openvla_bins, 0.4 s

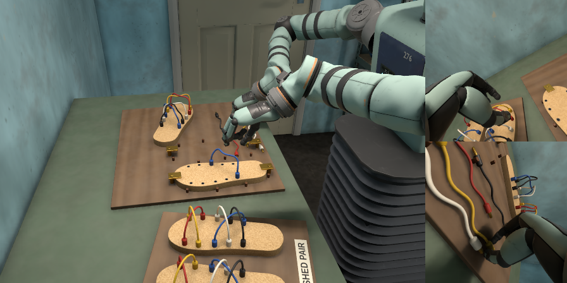R 95 -86 1220, -5 52 86, -100 4 -8, 5, tips 12 26 104, 14 50 103, 5 37 55. L 49 0 762, -27 70 66, 91 -4 41, 15, tips 12 -20 104, 13 -59 105, 5 -37 62. Base. Camera 632, 0 -83 -56

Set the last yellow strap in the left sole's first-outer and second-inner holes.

122 111 153 145 125 127 0 128 129 128 128 127 128 128 129 128 128 128 128 128 128 128 47 128 128 128 128 128 128 128 128 128 128 128 128
